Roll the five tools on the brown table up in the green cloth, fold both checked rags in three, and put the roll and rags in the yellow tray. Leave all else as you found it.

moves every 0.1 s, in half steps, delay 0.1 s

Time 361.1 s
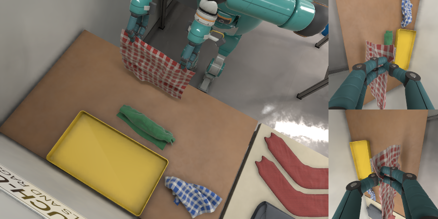C571 R484650365475587456543550575000t500494642i512503644m488502644e470633451 L527651341476587457457450425000t500509644i512500645m488500645e615615361

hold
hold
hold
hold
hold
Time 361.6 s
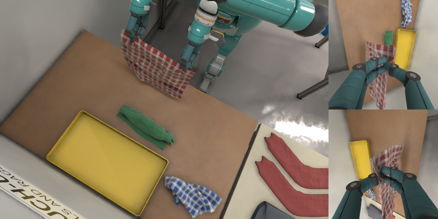C571 R484650365475587456543550575000t500494642i512503644m488502644e470633451 L527651341476587457457450425000t500509644i512500645m488500645e615615361

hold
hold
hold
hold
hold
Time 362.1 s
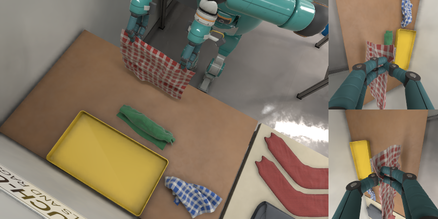C571 R484650365475587456543550575000t500494642i512503644m488502644e470633451 L527651341476587457457450425000t500509644i512500645m488500645e615615361

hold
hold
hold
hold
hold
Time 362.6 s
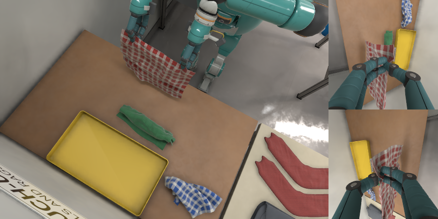C571 R484650365475587456543550575000t500494642i512503644m488502644e470633451 L527651341476587457457450425000t500509644i512500645m488500645e615615361

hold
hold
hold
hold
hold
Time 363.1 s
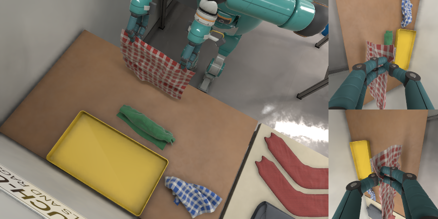C571 R484650365475587456543550575000t500494642i512503644m488502644e470633451 L527651341476587457457450425000t500509644i512500645m488500645e615615361

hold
R499508499 L500510497
R499516496 L497518497
R497520494 L496522496
R497520494 L496520496
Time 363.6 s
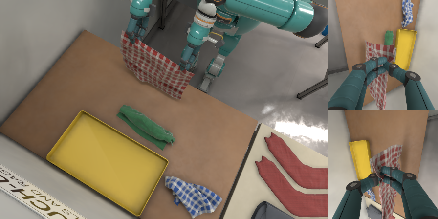C571 R484652364475587457543550575000t500494642i512503644m488502644e470634451 L527653340476587457457450425000t500508644i512500645m488500645e614616360

R497518494501500501500 L496520496
R499518496 L496520499
R504516507 L503516509
R510514519 L510514519
R512510524e493498524 L514510523
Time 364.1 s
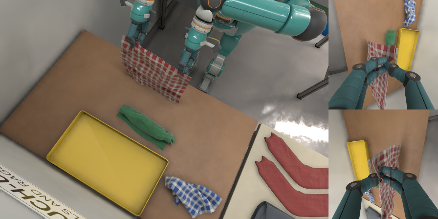C571 R484657364475587457543550575000t500494642i512503644m488502644e469636451 L527658341476587456457450425000t500508644i512500645m488501644e614618359

R514510523 L514510523
R514510523 L512510521
R512512521500500500500 L512512521
R511512523 L512512521
R514512523 L514512523
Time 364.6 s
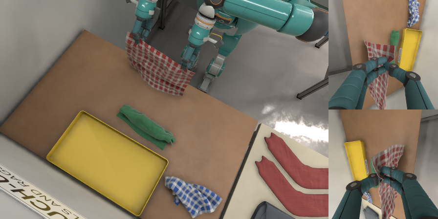C571 R487660370474586457543550575000t500494642i512503644m488502644e468636456 L530661347476587456457450425000t500508644i512500645m488501644e617618358

R514516523 L514516523
R512518524 L514520523
R514520526 L515522524
R514522526 L515522524
R514522526 L515522524
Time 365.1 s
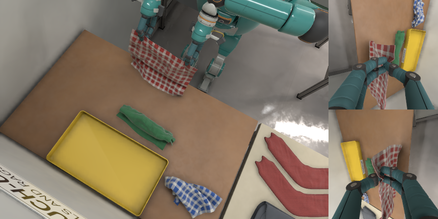C571 R491665377475586457543550575000t500494642i512503644m488502644e466638460 L534666354476587456457450425000t500508644i512500645m488501644e619618357

R514522526 L515522524e508496500
R514520526 L514520526e507494502
R515520524 L514520526
R514520523 L514522523
R511520523 L512520521
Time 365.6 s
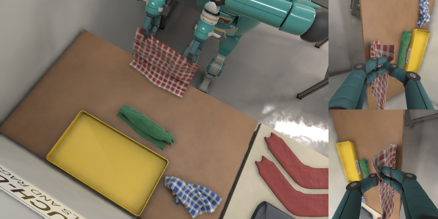C571 R495671384475587457543550575000t500494642i512503644m488502644e464639465 L538672361476587456457450425000t500508644i512500645m488501644e621617357

R507512516 L508512514
hold
R500500500
hold
hold
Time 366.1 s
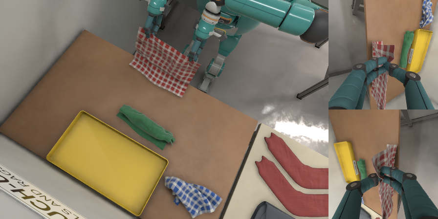C571 R497673386475587457543550575000t500494642i512503644m488502644e464640467 L539674363476587456457450425000t500508644i512500645m488501644e621618357

hold
hold
hold
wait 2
R504510507 L503504506
R508522514 L506510509
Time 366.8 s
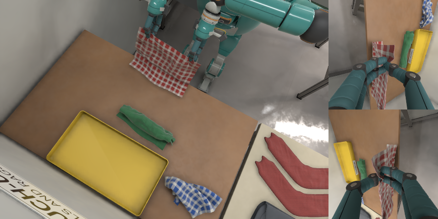C571 R497673386475587457543550575000t500494642i512503644m488502644e464640467 L539674363476587457457450425000t500508644i512500645m488501644e621618357

R511526517 L506512509501502501500
R511524514 L504512507
R504520504 L501512499
R497518494 L496512493
R492516489 L493512487
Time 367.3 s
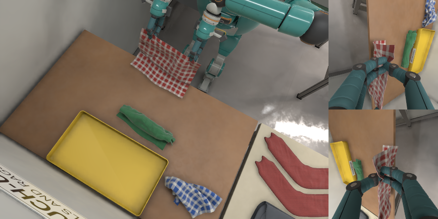C571 R499679389475587457543550575000t500494642i512503644m488502644e463641469 L540677365475587457457450425000t500508644i512500645m488501644e621619356

R492514486e499498501 L492514486
R490516481e500502494 L489518480
R486518477 L486518474
R485520473 L483518472
R483518472 L483520472
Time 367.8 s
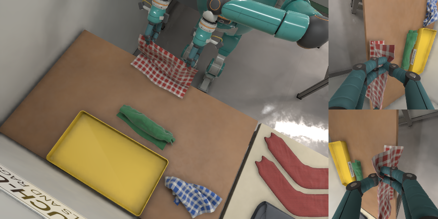C571 R496683385475587457543550575000t500494642i512503644m488502644e463643467 L537681360475587457457450425000t500508644i512500645m488501644e620622354

R485520473 L483520472
R485520473 L483518472
R483520474 L483520472e492510497
R483518474 L483520474
R486518474 L483518474
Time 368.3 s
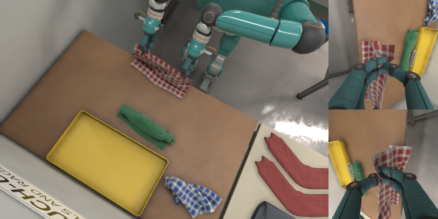C571 R492689377475587457543550575000t500494642i512503644m488502644e463646463 L533687352475587457457451424000t500508644i512500645m488501644e618626353

R486520474 L485520473
R485520473 L483520472
R485520473 L483518472
R485520473499500499500 L483518472
R485518476 L486518474
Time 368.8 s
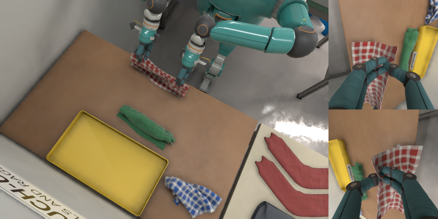C571 R488694370475587457543550575000t500494642i512503644m488502644e463649459 L529692345475587457457451425000t500508644i512500645m488501644e615630351

R490510484 L492512486
L497504494
hold
hold
R500506503 L501506501
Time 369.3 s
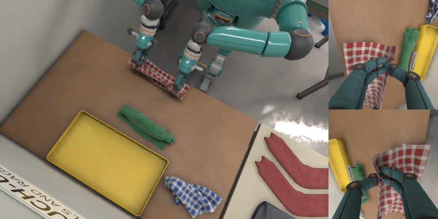C571 R486696367475587457543550575000t500494642i512503644m488502644e463651457 L526694341475587457457450425000t500508644i512500645m488501644e614633351

R501512504 L503512503499500499500
R503514506 L504516504
R504514507499500501500 L504516507
R507518513 L507520513499500501500
R511520517499500501500 L511524520497498503500
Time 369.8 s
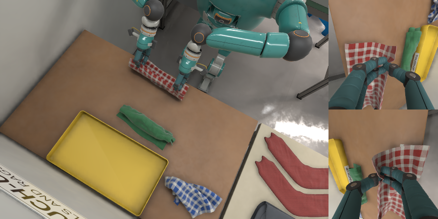C571 R486699368475586456543550575000t500494642i512503644m488502644e463652458 L527697342475587457457450425000t500508644i512500645m488501644e613634351

R511520520496500501500 L514526523496498501500
R511520520 L514526523496500501500e500500500
R511520520497500503500 L514524523e500500500
R512520521 L512524521497500503500e500500500
R512520521497500500500 L512526521e500506497
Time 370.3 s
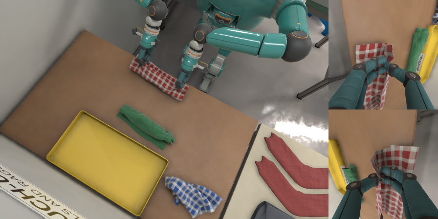C571 R489705373473585454542553574000t500494642i512503644m488502644e462654461 L530704348474585454458447426000t500508644i512500645m488501644e614634350

R512522521496500501500 L514526523496500501500
R511520520 L514526523
R511520520497500503500 L512524521497500503500
R508514514 L510516516
R506508511499500501500e498496507 L508510511499500501500
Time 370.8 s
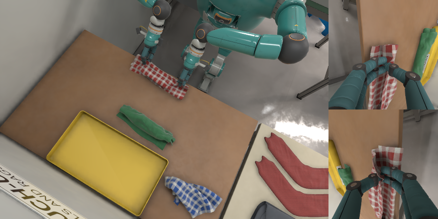C571 R492710378472583451541556572000t500494642i512503644m488502644e461656464 L534711354472583451459444428000t500508644i512500645m488501644e613636350

R504506510 L506508509497500500500
R506504509497500500500 L506508509
R503504506
hold
R500500500 L500500500
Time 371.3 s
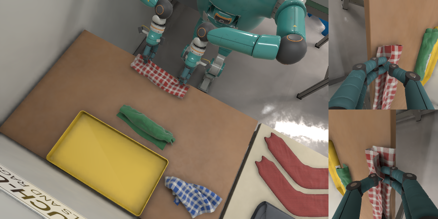C571 R494712381472582450541558571000t500494642i512503644m488502644e461655466 L535713356472582450459443429000t500508644i512500645m488501644e612637350

hold
Ri500486493 Lt500479488i500516491
R501500501507500496500t500513494i500490496m500491496 L501500501507500496500t500484492i500510494m500509495
R503500503517500492500t500502500i500501500m500502500 L500500503516500493500t500495498i500498499m500497500
R503498503520500489500t500494503i500508502m500509503 L500500503519498490500t500504501i500489501m500488502
R503498503520500489500t500491503i500511502m500511503 L503500503520500489500t500505502i500489502m500487502
R501500504520500489500t500490502i500511502m500511502 L503500506520500489500t500509502i500487502m500485502
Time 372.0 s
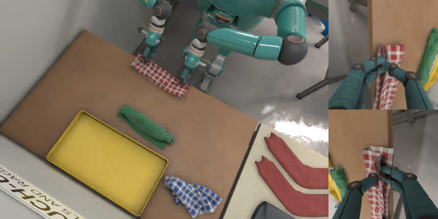C571 R494712382476587458543548576000t500492644i512505645m488505645e461654464 L536713357476587457457451424000t500508644i512496645m488497645e613638349

R501500504517500489500t500495501i500506501m500506501 L501498504519500490500t500506501i500493501m500492501
R503502509510500493500t500496500i500505500m500505500 L507502507510500493500t500506500i500494500m500494500
R504504513t500497500m500503500 L511504511
R505504517503500500500t500496500i500504500m500504500 L513504513501500499500t500504500i500496500m500496500e504492501
R504504518 L511504511t500504500i500496500m500496500
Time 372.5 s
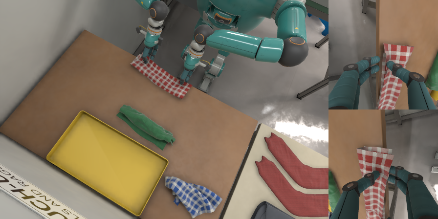C571 R495712384482593469546536581016t500483646i512516647m488516647e461654463 L537713359482593469454464419016t500517645i512484647m488484646e614639349

R504504518t500495500i500505500m500505500 L511504511503500500500t500505500i500495500m500495500
R503504517501500499500t500497500i500503500m500503500 L514504511
R505504520t500496500i500505500m500505500 L518504513501500499500t500504500i500496500m500496500
R504502524501500499500i500503500 L520502514503500497500t500504500i500496500m500496500
R503502525504500499500t500496500i500504500m500504500 L521502516i500496500
